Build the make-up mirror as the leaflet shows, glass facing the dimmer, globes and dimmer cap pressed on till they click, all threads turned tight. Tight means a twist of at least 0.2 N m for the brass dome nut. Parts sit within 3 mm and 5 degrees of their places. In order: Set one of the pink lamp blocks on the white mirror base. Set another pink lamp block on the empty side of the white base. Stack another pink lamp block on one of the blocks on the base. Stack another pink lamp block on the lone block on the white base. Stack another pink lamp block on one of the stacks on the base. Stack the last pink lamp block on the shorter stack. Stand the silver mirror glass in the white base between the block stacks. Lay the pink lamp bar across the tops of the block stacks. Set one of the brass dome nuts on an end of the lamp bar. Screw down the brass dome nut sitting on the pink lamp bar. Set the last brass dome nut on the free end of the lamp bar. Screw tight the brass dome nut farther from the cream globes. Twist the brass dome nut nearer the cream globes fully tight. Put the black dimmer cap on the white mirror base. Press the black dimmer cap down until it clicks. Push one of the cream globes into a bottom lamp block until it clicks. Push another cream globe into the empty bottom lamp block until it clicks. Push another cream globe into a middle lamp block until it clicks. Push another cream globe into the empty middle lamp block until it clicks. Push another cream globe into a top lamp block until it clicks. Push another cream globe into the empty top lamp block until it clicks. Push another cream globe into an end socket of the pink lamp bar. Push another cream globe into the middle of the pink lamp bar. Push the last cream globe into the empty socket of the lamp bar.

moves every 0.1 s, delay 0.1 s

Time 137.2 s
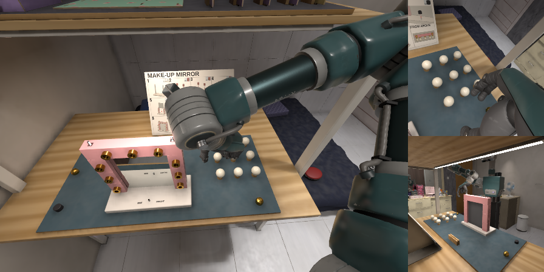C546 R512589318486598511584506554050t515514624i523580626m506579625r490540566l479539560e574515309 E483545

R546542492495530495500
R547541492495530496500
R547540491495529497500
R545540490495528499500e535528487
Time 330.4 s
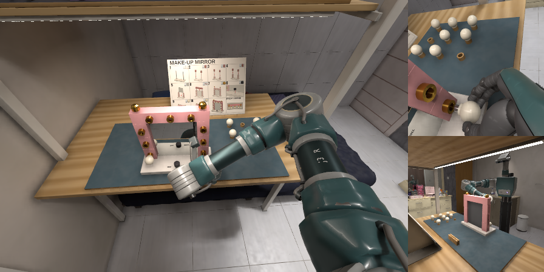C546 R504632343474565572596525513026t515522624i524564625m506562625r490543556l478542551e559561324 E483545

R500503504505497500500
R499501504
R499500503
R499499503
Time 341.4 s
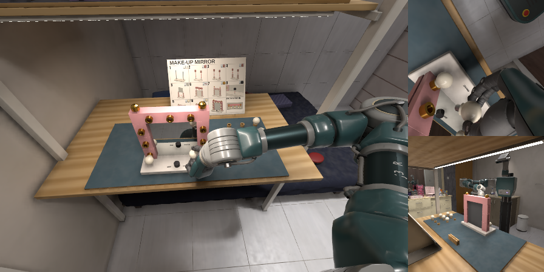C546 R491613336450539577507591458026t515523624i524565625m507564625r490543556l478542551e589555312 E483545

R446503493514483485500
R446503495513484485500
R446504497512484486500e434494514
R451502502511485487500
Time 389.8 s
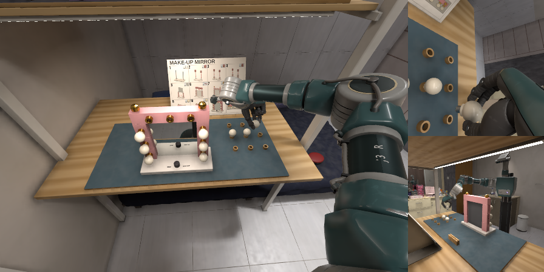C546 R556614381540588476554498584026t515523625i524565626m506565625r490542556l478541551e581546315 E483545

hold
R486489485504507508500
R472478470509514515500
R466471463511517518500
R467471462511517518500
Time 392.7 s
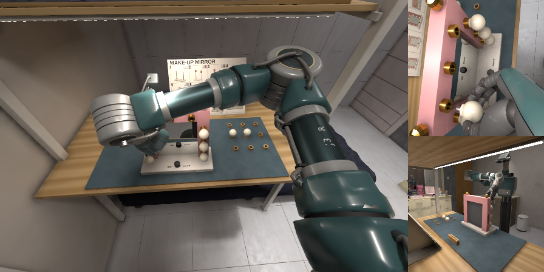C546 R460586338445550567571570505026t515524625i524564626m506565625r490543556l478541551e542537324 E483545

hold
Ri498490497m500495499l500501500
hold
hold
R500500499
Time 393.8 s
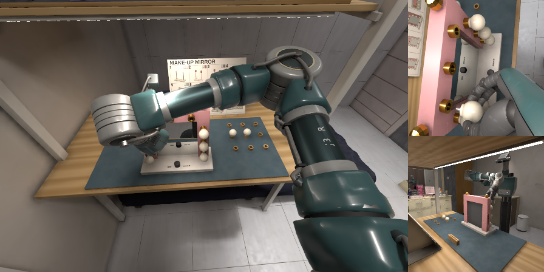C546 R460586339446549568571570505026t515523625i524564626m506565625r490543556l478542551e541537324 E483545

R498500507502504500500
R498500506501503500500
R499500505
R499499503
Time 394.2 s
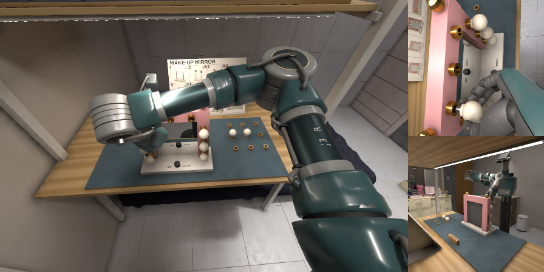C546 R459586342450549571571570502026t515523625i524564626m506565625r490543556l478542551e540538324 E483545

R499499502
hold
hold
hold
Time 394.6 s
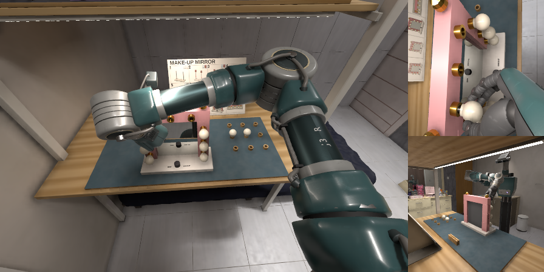C546 R459586343450549571571570502026t515523625i524564626m506565625r490543556l478542551e540538324 E483545

R500500500
R500500501
R499500502
R499500503
R499500503
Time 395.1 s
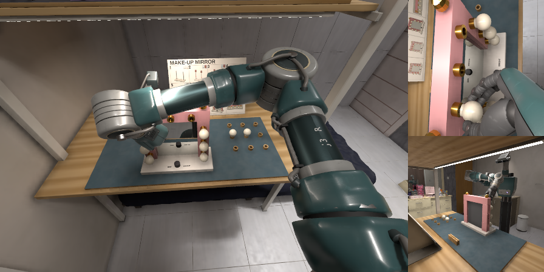C546 R459586344450549571571571502026t515523625i524564626m506565625r490543556l478542551e541538324 E483545

R499500503
Rt504515497
R499500503
R499500502
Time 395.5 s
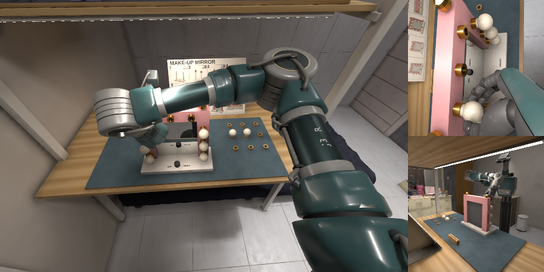C545 R459586346450549571571570502026t515523625i524564626m506565625r490543556l478542551e541538325 E483545

R499501500
R499501498
R499501497
R499501497
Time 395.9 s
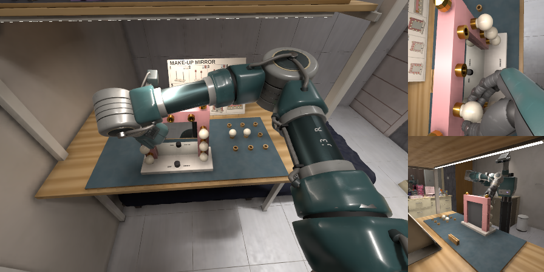C546 R459586345450549571571570502026t516523625i524564625m506564625r490543556l478542551e541538324 E483545

hold
Rt501516497i498492498
hold
Rt500512497i499494498m500497499
Rt500504499i500498499m500499499
R499501499t500499500i501500500m500501500
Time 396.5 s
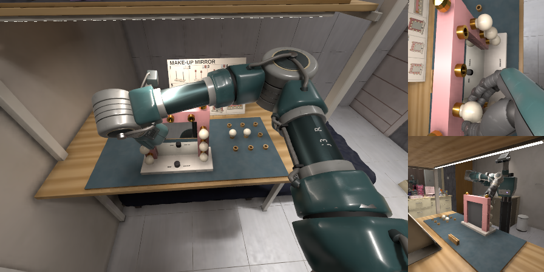C546 R459586345450548572571571502027t516522625i524564626m506564625r490543556l478542551e541538324 E483545

Rt500499500i500501500
Rt500499500i500502500m500502500
Rt500498500i500503500m500503500
R500499496t500495500i500508500m500507500r500499501l500499501
R502497490t499490499i500513500m500512500r500500503l500500503
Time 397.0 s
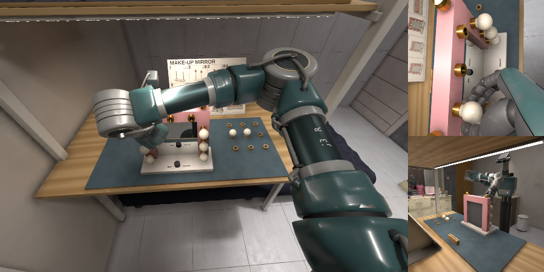C546 R459586345450549571571570502031t516520625i524566625m506566625r490543556l478542551e541538324 E483545

R507495483500501501500t499488500i499516500m500516501r500498506l500499504
R520496477497504505500t499493500r500499504l501498506
R536499476493508510500t500498500r500498506
R552506486489514517500m500502500l501499502
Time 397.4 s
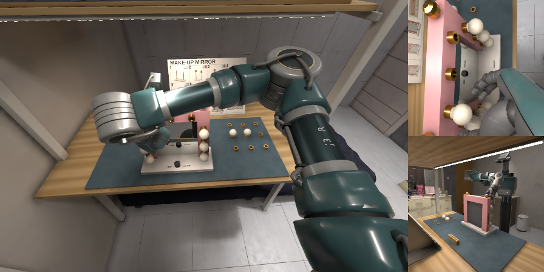C546 R466585338450548572567574497060t515508625i524583626m506583626r490541561l478540556e549539324 E483545

R561513497486518522500r500499503l500500502e580522486
R565517506484521525500r500500502
R564517509483522525500
R562518514483523525500l501500501
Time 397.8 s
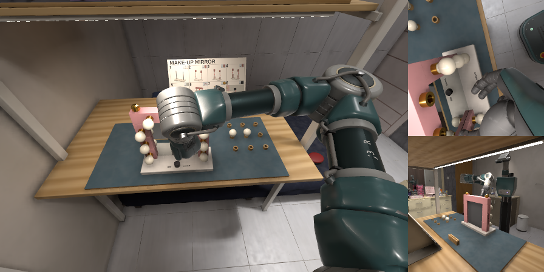C546 R491590337454548575536587466059t515509624i523584626m506584626r490540565l478540559e584549314 E483545

R559519519482524524500
R557520527481525523500
R553521533481524523500
R549522539481522522500
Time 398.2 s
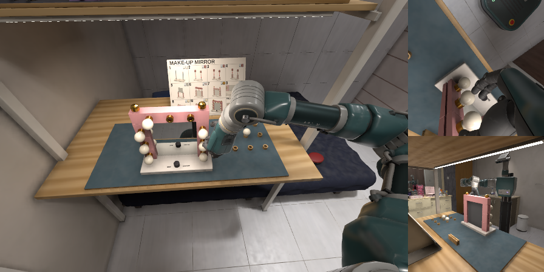C546 R515599348463555575489578438059t515509624i523584626m506584626r490541566l479540559e608557294 E483545

R546522544481521522500
R544522547481520522500e506503492
R543521548481519522500
R544520548481519523500
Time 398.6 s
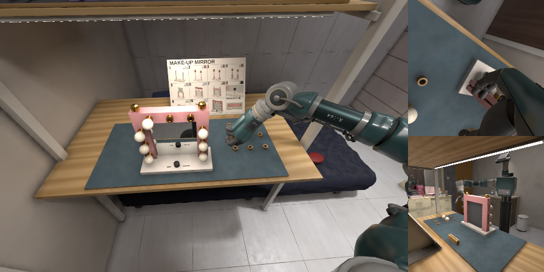C546 R535609367466564569448548430059t515509624i523584626m506584626r490541566l479540559e611559289 E483545

R544521546481519523500
R539522540484517521500
R532523532488514517500
R520522520493510510500
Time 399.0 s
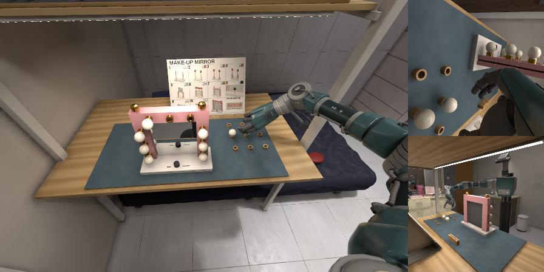C546 R552618385461570560422509439059t515509624i523584626m506584626r490541566l479540559e604566296 E483545

R510518509496505505500
R503510502
R501504499500501500500
hold
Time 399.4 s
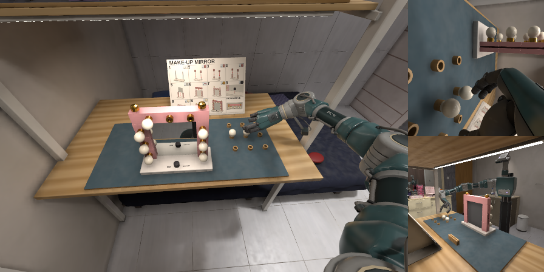C546 R556625389460570559417500444059t515509624i523584626m506584626r490541566l479540559e602569299 E483545

hold
hold
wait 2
R498498499
hold
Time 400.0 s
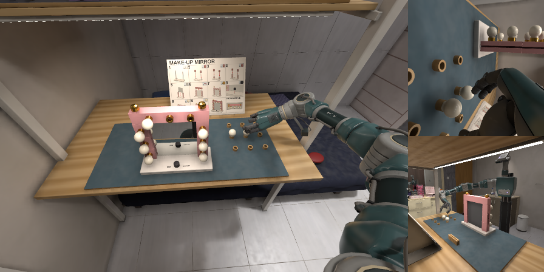C546 R556625389461570559417500444059t515509624i523584626m506584626r490541566l479540559e602569299 E483545

hold
hold
R497510500t500503500i500498500m500497500
R494520502t500505500i500495500m500495500
R493524504m500495500
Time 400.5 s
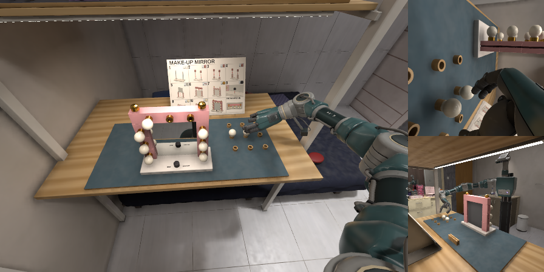C546 R555628390461571559417500444057t515510624i523583626m506583626r490541566l479540559e600571300 E483545

R495520505t500504500i500495500m500495500
R498514502t500504500i500495500m500494500
R499507500t500504500i500495500m500494500
Rt500504500i500495500m500494500
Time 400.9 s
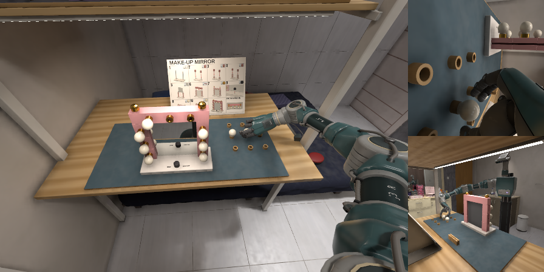C546 R554635391460570559417500444047t515515624i523577626m506577626r490541566l479540559e597574302 E483545

Rt500504500i500494500m500494500
Rt500504500i500494500m500494500
Rt499504500i500494500m500494500
Rt499505500i500494500m500494500
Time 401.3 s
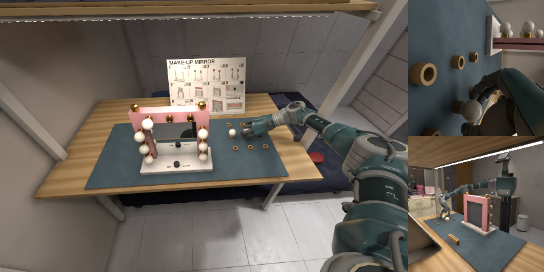C546 R554636392461570559417500444034t516520625i523569626m506568626r490541566l479540559e597574302 E483545

Rt500505500i500494500m500494500
Rt500501500i500494500m500500499
Rt500505499i500497499m500497498
Rt501510497i499496498m500495497r500500498l500500498
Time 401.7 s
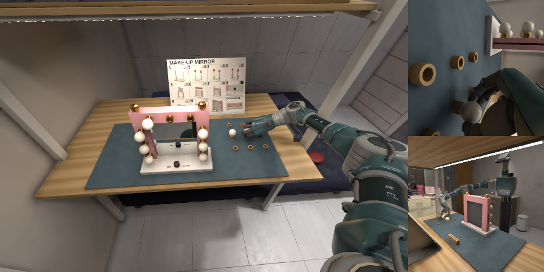C546 R554636392461570559417500444029t515522625i524565626m506566626r490541566l479540559e597574302 E483545

R499499499r500500497
R499494499t501510498m500495499l501500497
R499487498r500500497
R498478497501499499500t500509499m500496499r500500497l501501498
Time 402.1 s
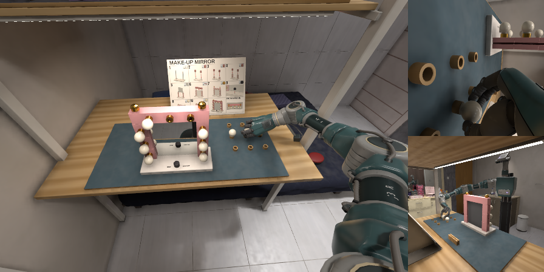C546 R554634392461570559417500444027t515523624i523566625m506565625r490540563l479540557e597573302 E483545

R496471495502498498500l500500498
R489466486506493494500r500500497l500500498
R480465477510488489500
R473466469513484484500r500501497l500500498
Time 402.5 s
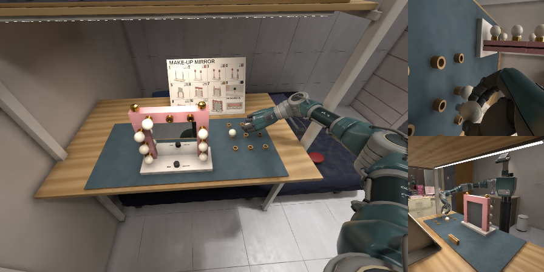C546 R551623388461569560421509439027t515523624i523566625m506565625r490540560l479540554e604566297 E483545

R469470465515482482500t500511498i500495499l500501498
R468472463515480481500t500512497m500495498r500501498
R468472463515480481500t500513497i499494499m500494498r499501498l500501498
R468472463516480481500
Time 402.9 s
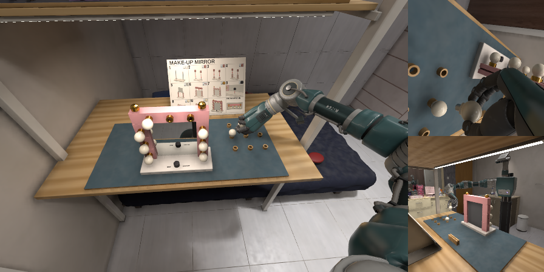C546 R539610374462566565446541427027t515524624i524566625m506565625r490541557l479541552e609560292 E483545

R468472462516480481500t501512497i499493498r499501499l500501499e502487499
R468471463516480481500r500502499
R467471464516480481500
R466473466516480481500
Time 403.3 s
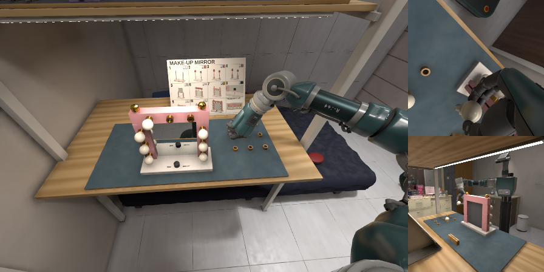C546 R527600361460561569478566428026t515523624i524565625m506565625r490542556l478542551e609556293 E483545

R466475467516480481500
R464478469516480481500
R461481471516480481500e469483529
R457486475516481481500e461481533
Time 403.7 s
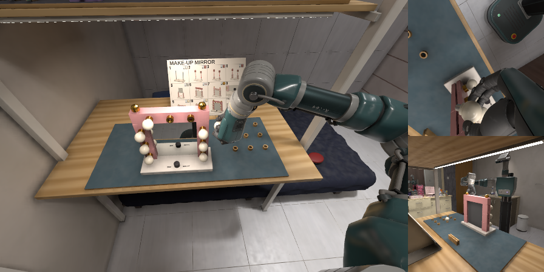C546 R511588346455555570522583449026t515523624i524565625m506564625r490543556l478542551e598550304 E483545

R455490478516481481500e453482534
R451495482516480481500e444485534
R449498486516480482500e440485530
R452501493514483484500e442487523
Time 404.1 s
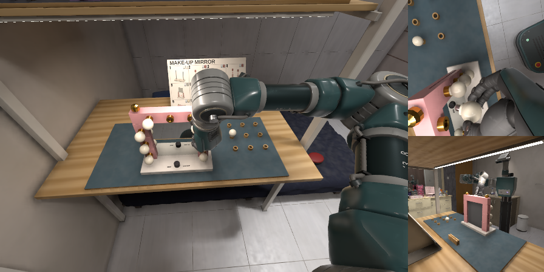C546 R492585337449551569556581481026t515523624i524565625m506564625r490543556l478542551e575542318 E483545

R459502499511486486500e450489515
R472502506507490491500
R485501509504495495500
R495500507502498499500
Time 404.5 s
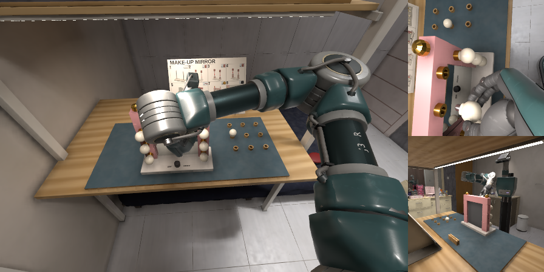C546 R478585337446551567570571502026t515523624i524565625m506564625r490543556l478542551e561539322 E483545

hold
hold
hold
hold
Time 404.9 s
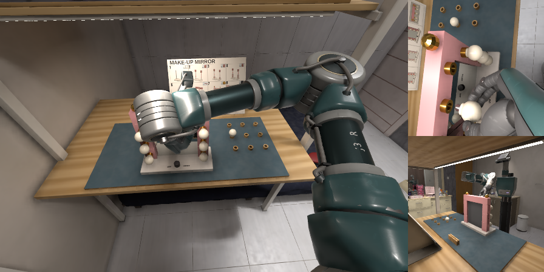C546 R476585340445550567571571505026t515523624i524565625m506564625r490543556l478542551e560539322 E483545

R499500502500502500500
R499500504501504500500
R498500505501505499500
R498500506500505499500
R499500505500504500500
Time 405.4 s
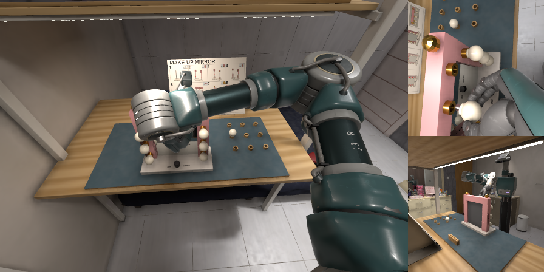C546 R476585342449550570571570501026t515523624i524565625m506564625r490543556l478542551e558539323 E483545

R500500504
R500500503
R499500504
Rt503514497
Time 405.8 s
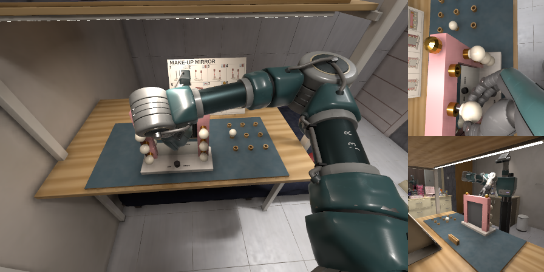C546 R476585344451550571571570500026t514523624i524564625m506564625r490543556l478542551e558539323 E483545

hold
hold
R500500498
R501500495
